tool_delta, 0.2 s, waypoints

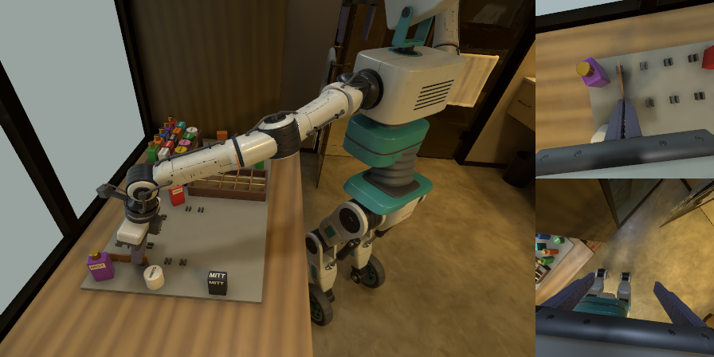R 351 222 1226, 0 100 0, 84 0 55, 128. L -295 625 455, -24 97 1, 6 1 100, 3. Base. Camera 664, 4 61 79, 100 -6 0

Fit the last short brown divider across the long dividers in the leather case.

L499500501500500500497 B500500500
